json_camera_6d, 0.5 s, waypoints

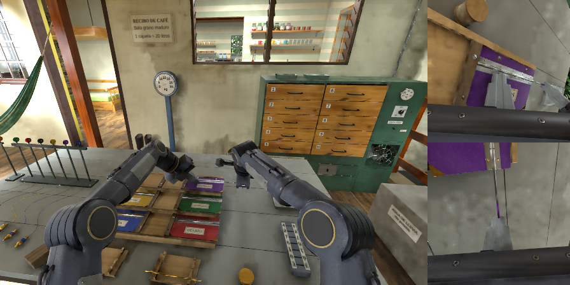R 115 166 782, 7 59 80, 11 -81 58, 0. L -75 152 784, 58 53 62, 76 -63 -17, 0. Camera 530, 0 -91 -41
{"right": {"position": [0.115, 0.166, 0.782], "rotation": [-0.992, -0.045, 0.122, 0.108, -0.806, 0.582], "gripper": 0.000}, "left": {"position": [-0.075, 0.152, 0.784], "rotation": [-0.300, -0.566, 0.768, 0.760, -0.628, -0.166], "gripper": 0.000}}

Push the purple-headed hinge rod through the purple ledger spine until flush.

{"right": {"position": [0.057, 0.163, 0.788], "rotation": [-0.992, -0.050, 0.112, 0.106, -0.807, 0.581], "gripper": 0.000}, "left": {"position": [-0.075, 0.154, 0.785], "rotation": [-0.300, -0.566, 0.768, 0.761, -0.627, -0.165], "gripper": 0.000}}
